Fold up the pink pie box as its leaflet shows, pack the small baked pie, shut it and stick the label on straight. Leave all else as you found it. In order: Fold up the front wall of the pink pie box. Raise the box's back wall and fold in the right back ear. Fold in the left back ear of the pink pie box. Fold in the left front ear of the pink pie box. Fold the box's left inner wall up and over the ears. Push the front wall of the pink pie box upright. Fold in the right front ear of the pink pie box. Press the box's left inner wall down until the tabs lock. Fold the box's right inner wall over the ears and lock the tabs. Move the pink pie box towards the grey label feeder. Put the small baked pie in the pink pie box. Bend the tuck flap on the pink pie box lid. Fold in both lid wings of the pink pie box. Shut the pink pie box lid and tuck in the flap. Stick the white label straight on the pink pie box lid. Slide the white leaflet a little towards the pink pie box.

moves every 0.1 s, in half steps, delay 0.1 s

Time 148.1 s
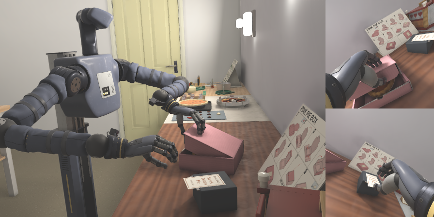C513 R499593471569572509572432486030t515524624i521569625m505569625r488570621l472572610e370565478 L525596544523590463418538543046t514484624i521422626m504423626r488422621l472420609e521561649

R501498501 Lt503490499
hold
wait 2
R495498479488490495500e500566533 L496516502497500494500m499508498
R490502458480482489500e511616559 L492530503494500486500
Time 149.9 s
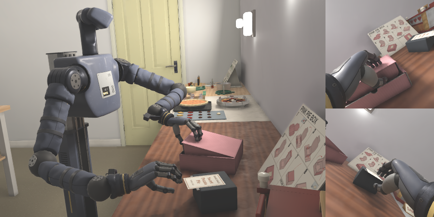C513 R502609463584554509554416506029t515525624i521569625m505569625r488569621l472571610e387602502 L523605545537582457426554540046t516483624i521422626m504422625r488422621l472420609e517570650

R547500505t500506500i500496500m500496500r500495500l500495500 L486506506508500521500
R551500504500498500500t500505500i500496500m500496500r500495500l500494500 L489506506512500531500m501510498
R538498503t500504500i500496500m500496500r500495500l500494500 L490508505514500535500
R519498504t500505500i500496500m500496500r500495500l500494500 L492510503513500536500t500492499
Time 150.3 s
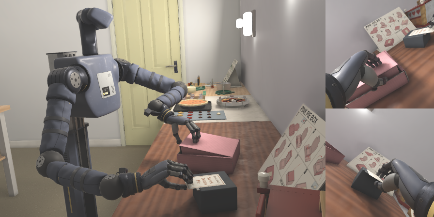C513 R512609464584554510554416506016t515532625i521563625m504563625r488562621l472563610e394602501 L519606546523590463418539542047t516484624i521422626m504422625r488422621l472420609e518567650

Rt500505500i500496500m500496500r500495500l500494500 L496510502514500535500t499492499m500510498e507482498
Rt500505500i500496500m500496500r500495500l500494500 L500510500514500535500t499495500e507480493
Rt500505500i500496500m500496500r500495500l500494500 L501512499512500531500t499498500m499503500e505484494
Rt500505500i500496500m500495500r500495500 L501512499511500526500t499503501m500500501
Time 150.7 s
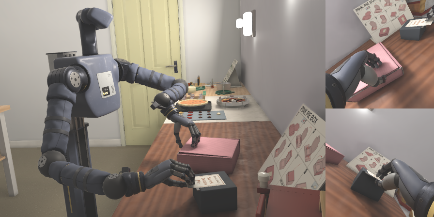C513 R513609464584554510554416506005t515538625i521558625m504558625r488556622l472556610e396602500 L518609547499596472412512545035t515477624i521422626m504431623r488422621l472420609e520564650

Rt500505500i500496500m500495500r500496500 L501510499509500522500t500506501m500493502
Ri500495500m501500500r499500500 L501508499508500518500t500506500m500492501r499501501
Rt500503499i500499500m500499500r500499499l500499500 L500510500505500513500
Rt501507497i500498499m500497499r500498499 Lt500502500m500496500
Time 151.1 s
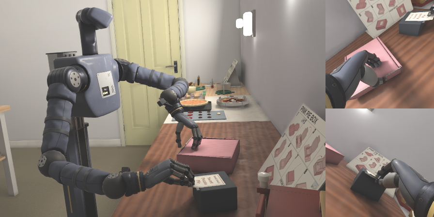C513 R513609464584554510554416506000t515540625i521555626m504556626r487554622l472553610e396602500 L518609547486597478411497545044t515483624i521422626m504425625r488421621l472420609e520562648

Rt502511495i499495497m500495498
Rt502514495i499493497r501497499 Lr499501501
Rt502512496
R503490500500500503500 L499498504502502504500
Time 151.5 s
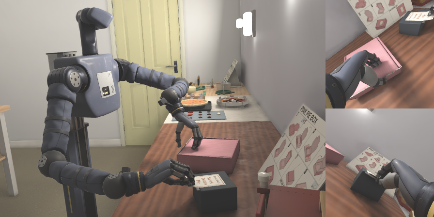C513 R513609464584554510553416506000t515542624i521555625m504555626r488554622l472552610e397602500 L518609547485597479411497545047t515484624i521422626m504422625r488422621l472420609e520562648

R508470500m500495498e498492487 L503472506502504504500
R513452501500500503500 L512456508503508500500r499501501
R514442502500500506500 L519464515506516497500r501500500
R514442502499500507500 L523478519508522497500
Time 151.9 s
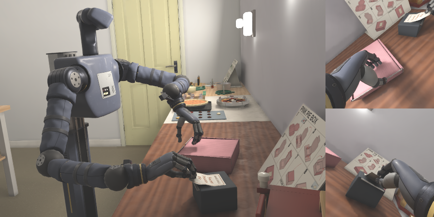C513 R515602464582556510555417506000t515544624i521555625m504555625r488551621l472552610e396600498 L519603548484597482413495550047t515484625i521422626m504422625r487423622l472420609e521559649

R513444501499500507500 L526488519508524497500
R507436501500500506500 L529494519508524497500
R496418504501502501500 L528496517508522497500e505476518
R495422526500504497500 L525496520508522497500
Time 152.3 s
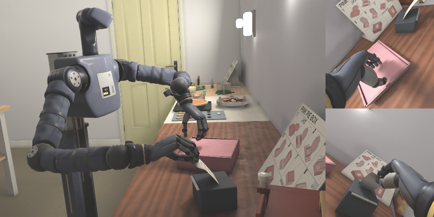C513 R517588464580560510559420507000t515544624i521555625m504555625r488551621l472552610e394591488 L525601553484598491424493564047t515484625i521422626m504422625r488423622l472420609e523554654

R505450559500508494500 L525494520507524495500
R516478577498510493500 L523496519507522495500
R520492576498510493500 L522498515506518497500
R521498569500508494500 L519500512506514497500
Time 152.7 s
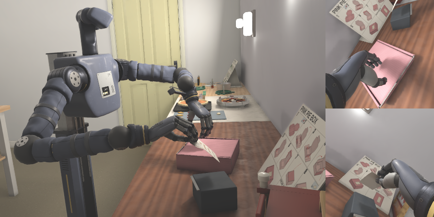C513 R519579477582557504557418504000t515544624i521555625m504555625r488551621l472552610e388581482 L531600557486599499435491576047t515484625i521422626m504422625r488422622l472420609e523550657

R519502567500508494500t501509496i500493497e520424455 L516498512506514497500
R520504573500510497500e532452472 L519496515507518498500
R521506583500512500500 L522496518507520498500
R525506591499514504500 L525498517508522497500
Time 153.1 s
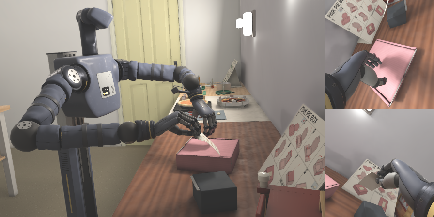C513 R523578492584554498554416500000t515544624i521554625m504554625r488551621l472552610e391568473 L535599560488599506445488583047t515484625i521422626m504422625r488422622l472420609e524548659

R526506595497514506500 L525498517508522497500
R528506597497512509500 L525496517508522497500
R529504598497512509500e584540527 L525496520507522495500
R529502598499512507500e590544535 L525496520507524495500
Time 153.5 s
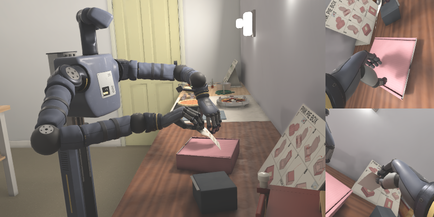C513 R529580513581558489558419495000t515543623i521554625m504554625r488551621l472552610e405572475 L540599564492599514459484590047t515484625i521422626m504422625r488422622l472420609e524546659

R529502598499514507500t500509497i499494498m501495497e594548549 L525496520508524497500
R528502597497514509500e594548560 L523496519508522497500
R526504595499514507500e592544569 L525496517508522497500
R524516588499512507500 L523498519510524495500
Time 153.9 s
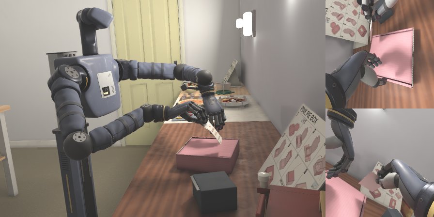C513 R535581534576562480562422490000t515543624i521555625m504554625r488551621l472552610e426582485 L546598569497598520475480595047t515484625i521422626m504422625r488422622l472420609e524545660

R521522574497510506500 L522496518507522495500
R513516542 L513498509
hold
R499500499
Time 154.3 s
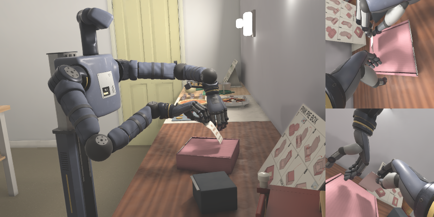C513 R539584547572564475564424487000t515543624i521555625m504554625r488551621l472552610e439589499 L550598572502597524486476596047t515484625i521422626m504422625r488422622l472420609e524544659

hold
hold
hold
L500500503
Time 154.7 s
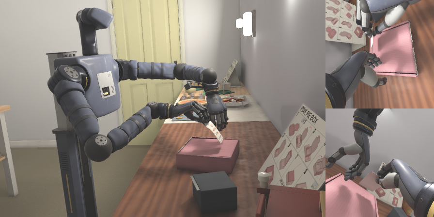C513 R539584546572564475563424487000t515543624i521555625m504554625r488551621l472552610e439589499 L550598572502597524486476596047t515484625i521422626m504422625r488422622l472420609e524544659

L500500503
hold
hold
R499516501503502500500
R496532504504506498500
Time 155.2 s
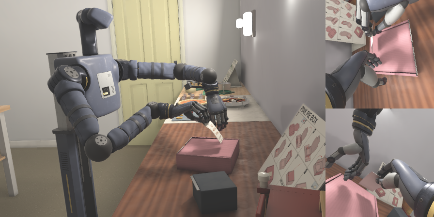C513 R539584546572564475563424487000t515543624i521555625m504554625r488551621l472552610e439589499 L550598572502597524486476596047t515484625i521422626m504422625r488422622l472420609e524544660

R497540506504506498500e492516514
R495538506504504498500
R488534508503502497500
R478534509498502496500 L497500494
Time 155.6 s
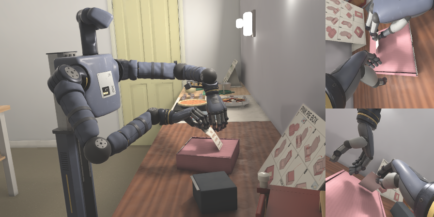C513 R538592547572564475562424482000t515543624i521555625m504554625r488551621l472552610e437593501 L550598572502597524486476596047t515484625i521422626m504422625r488422622l472420609e524544660

R475534509497502494500 L489504468501502499500
R476536508498500496500 L484510438e502498442
R480538506498500496500 L480516424e499500434
R485540505498500496500 L479518423
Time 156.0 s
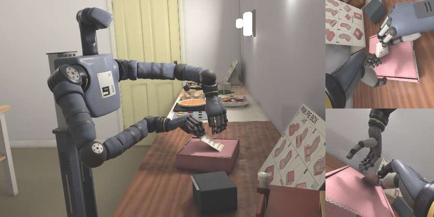C513 R533599550574562474559421483000t515543624i521555625m504554625r488551621l472552610e432597503 L548599566503597525487476596047t515484625i521422626m504422625r488422622l472420609e524544653

R486540506498500496500e486510503 L479532434
R490538505498500496500 L483544448500502500500
R494524503 L492544471
Rt501508497i500492497 L498534490
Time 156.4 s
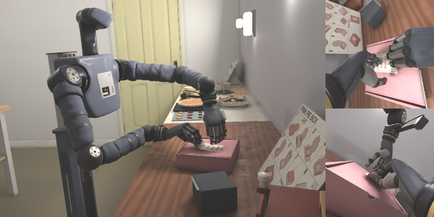C513 R530608551576559473557419484000t515543624i521555625m504554625r488551621l472552610e428600504 L544606551503597525487475596047t515484625i521422626m504422625r488422622l472420609e523547639

R500500500 L500522503
L500520508i501496501
Li501494501m500500501
Li501493502
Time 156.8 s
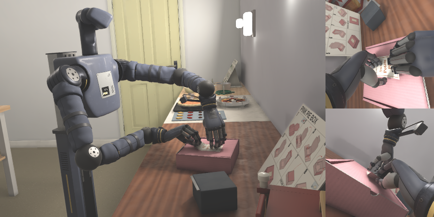C513 R530609551576559473556419484000t515543624i522554625m504554625r488552621l472552610e428600504 L543608549503597523488477597044t515484625i520427624m504422625r488422622l472420609e522549638

Li501492502
Li501491502
R503502497 Li501490501
Li501489501
Li501488501
Li501488501
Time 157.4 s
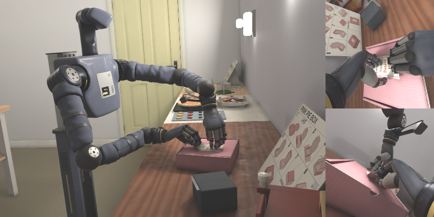C513 R530609551576559473556419484000t515543624i522554625m504554625r488552621l472552610e428600504 L544608549503597523487478597044t515484625i521427625m504423625r488422622l472420609e522549638

R504502498 Li501487501m499500500
Rt500509497i499494497m500497498r500498499 Li501487501
Rt500505499i499497499m500498499r500499499 Li501486501
R503498497t501500500i500500501m500500501r500501500 Li501486501
R503496497t500498500i501501500m500501500r500502500l500502500 Li501485501m501500500
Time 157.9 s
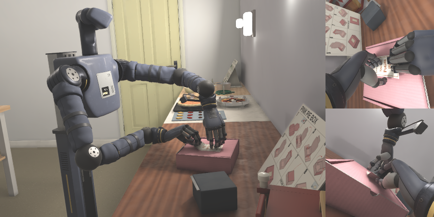C513 R530609551576559473556419484000t515543624i521555625m504554625r488551621l472552610e428600504 L544608549503597523487478597045t515484625i521426625m503423625r488422622l472420609e522549638

R504494498t500497500i501503500m500503500r500503500l500503500
R501494499t500496500i500504500m500504500r500504500l500505500 Li501484501
Rt500491500i500508500m500508500r500509500l499510500
R501500499t499491499i499505500m500506500r500509501l499510500 Li501483501
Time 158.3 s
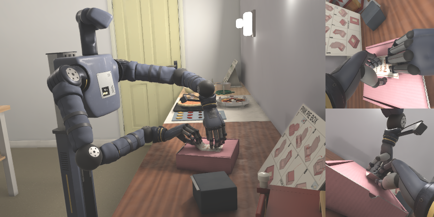C513 R530608551576559473556419484004t516538625i522557625m504557625r488555621l473555610e428600504 L544608549503597523488478597045t515484625i521426625m504423626r488422622l472420609e522549638

Rt499492499l500507500 Li501482501
Rt499495499i499501500l501504500
Ri500501500
R494502503t499497500 L502522504i500482500
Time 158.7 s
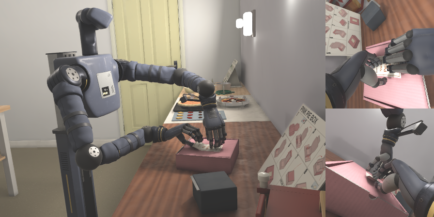C513 R530607550576558473556419484018t515530624i521562625m504563625r488563622l472565610e428600504 L543608549503597523488478597045t515484625i522425625m504423626r488422622l472420609e522549638

R483500506
R475500509t499498501m500501500 Li500482500
R474498511 Li499481500
R463494501503498508500
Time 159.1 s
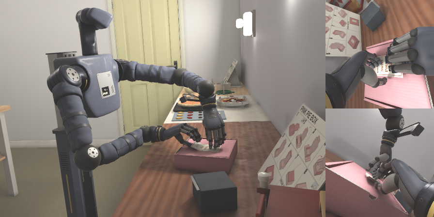C513 R528607551576558472556419484020t514528624i521563625m504563625r488563622l473566610e427600504 L543608549503597523488478597046t515484625i522423625m504423626r488422622l472420609e522549638

R440486480509494519500t501500500e463478455 Li498482500
R424480462512494528500e449464434 Li497483500
R419476455514494532500t500502499e445456433
R443486464512494525500t500502500e458462448 Li498489500
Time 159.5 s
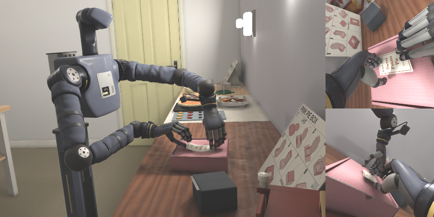C513 R516604547570568478566427482020t515528625i521563625m504564625r488563622l473566610e419596496 L543607549503598522488478597049t515484625i521418626m504423626r488422622l472420609e522549638

R478496482 Li499490500
Li500491500
Li500491500
Li500492500
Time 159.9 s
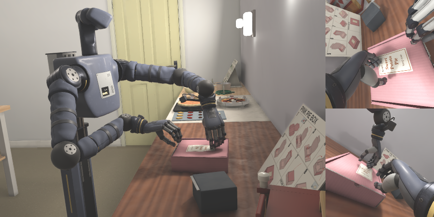C513 R507602543563576483574435480019t515530624i521563625m504564625r488563622l473566610e414591489 L543607549503598522488479597049t515484625i520418626m504423626r488422622l472420609e522549638

Li500493500
Li501494501
R506504497 Li501495501
R506506497 Li501496501
Li500496500
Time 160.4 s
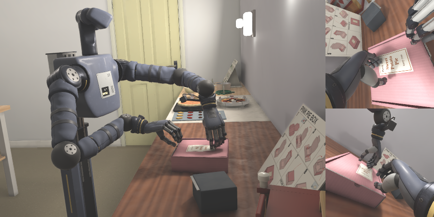C513 R508603543563576483574435480019t515530624i521563625m504564625r488563622l473566610e414591489 L543607549503598522488479597048t515484625i521419626m504423626r488422622l472420609e522549638

Li500497500
Li500498500
R500506494499498501500
R479530475499484501500 L505522510i500499501
R459556459500472500500 L503518511
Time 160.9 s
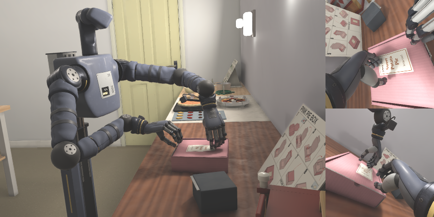C513 R508603542562576483574435480019t515530624i521563625m504564625r488563622l473566610e413591489 L543607549503598522488479597048t515484625i521419625m504423626r488422622l472420609e522549638

R468554467501478501500 L502516510i500499501
R488540486 L496514507507496501500i500499500
R501520501 L476514511504486501500
R503508503 L452512513504476501500i501499500
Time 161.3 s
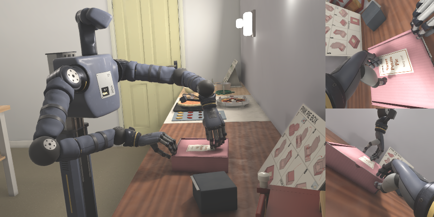C513 R501613537564577492576436491019t515530624i521563625m504564625r488564622l473566610e400583481 L543607549503597523486478597047t515484625i520421626m504423626r488422622l472420609e522549639

Rr500499500 L438510514504480501500i502500501e505488513
L435510514504490501500i502499501e503492514
L436510517504496501500
Rr499498500 L437512521i502499500
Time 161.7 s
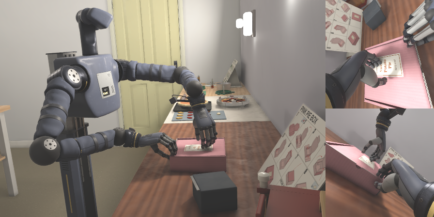C513 R501613537564576492576435491019t515530624i521563625m504564625r488565622l473566610e400583481 L532607551500597523474478594046t515484625i520422626m504423626r488422622l472420609e523547643

Rt500501500m499499501 L452512532
L472508539
Rr500498499 L507508534i501500500
R503508497m500499500 L539508520i500501500
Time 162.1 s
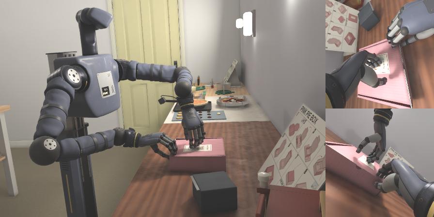C513 R501613537564576492576435491019t515530625i521563625m504564626r487565622l473566610e400583481 L522608557500597523473477594047t515484625i522421626m504423626r488422622l472420609e524548648

Rr500498499 L558508505i499501500
L563506493
Rr501497500 L566506488e499494480
Rm500498499 L563506485
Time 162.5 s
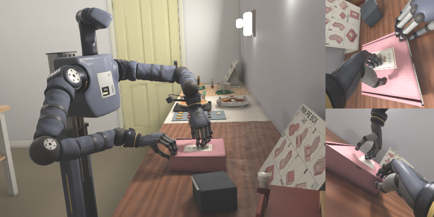C513 R502613537564576492576435491019t515530625i521563625m504565626r487565622l473566610e400583481 L531608558499597524474477594045t515484625i522426625m504423625r488422622l472420609e524548649

Rm500497499 L546506471i499495501
Rr500497499 L522506455i499494501
Rm501497499 L502506448i499493501m499499500
R501506499501500501500m501496499r500500499 L484506450i499492501
